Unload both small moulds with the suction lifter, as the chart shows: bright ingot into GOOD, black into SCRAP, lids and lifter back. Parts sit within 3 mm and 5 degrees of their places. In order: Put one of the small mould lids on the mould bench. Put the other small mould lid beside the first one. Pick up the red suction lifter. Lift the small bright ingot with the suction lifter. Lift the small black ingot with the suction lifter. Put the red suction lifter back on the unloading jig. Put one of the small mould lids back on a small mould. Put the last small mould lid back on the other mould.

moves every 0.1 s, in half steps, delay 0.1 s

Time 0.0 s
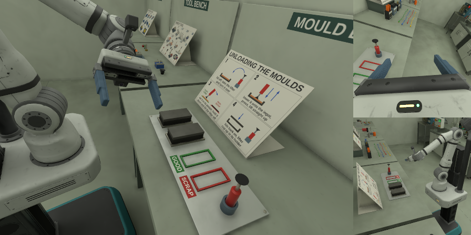C535 R484549329536541416419469450110e385482353

hold
B496500500
B487500500
B475500500
B465500500
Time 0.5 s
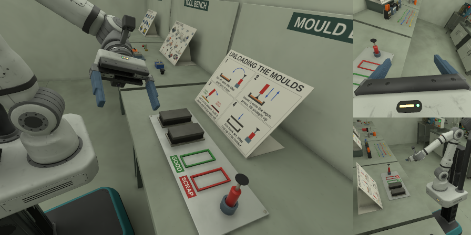C535 R481549328536541416419469450110e384482352

B459500500
B456500500
B457500501
B462500501
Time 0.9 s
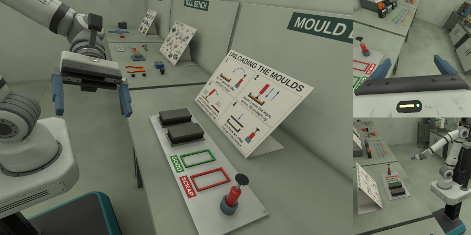C535 R467549318536541416419469450110e370482343

B472500501
B485500501
hold
hold
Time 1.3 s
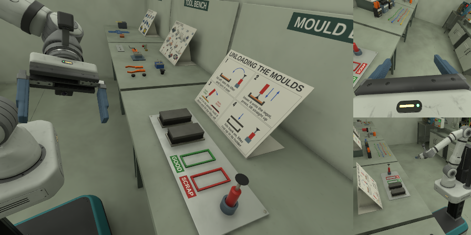C535 R459549313536541416419469450110e360482337

hold
hold
hold
R507506507508502497468 B500500500
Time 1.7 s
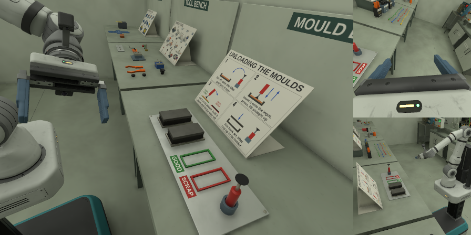C535 R459549313536541416419469450110e360482337

R516514516519506491500
R530526532534512485500
R542538547548520480500
R552546560559528474500
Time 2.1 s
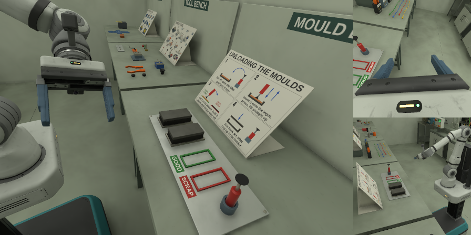C535 R463553318534553422414484451091e363481338

R559550569567534471500
R562552575569538471500
R564550574569542473500
R564548574567546473500
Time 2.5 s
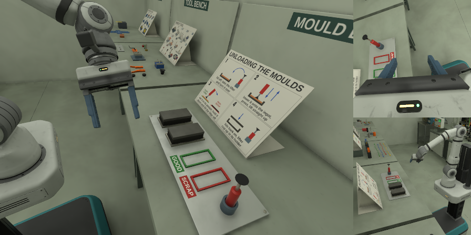C535 R477565334530580448405524481078e378479343

R564546574565548475500
R562546575564552478500
R564546574564554482500
R564544574562556484500
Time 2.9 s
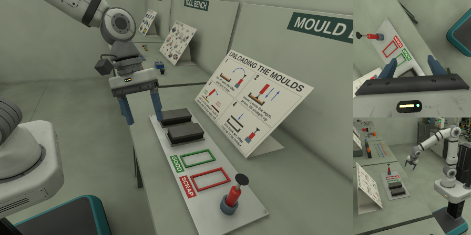C535 R490574349530593477412536531078e391479346

R566542574560558484500
R566542574559560486500
R566542572557560489500
R561538565553556491500
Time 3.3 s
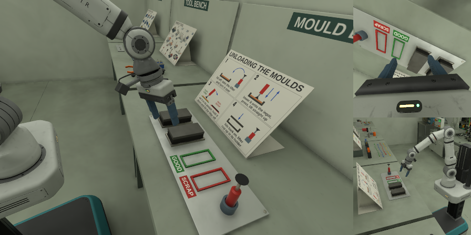C535 R504583365535594502439521576078e405481349

R552532556546548494500
R537522539532536498500
R523514525520524499500
R510506513510512499500
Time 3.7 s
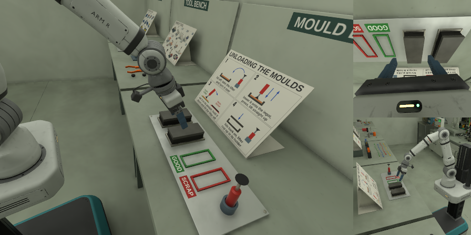C535 R513588373539591514463501593078e414484350

hold
R500500500
hold
R500502500
R506510503
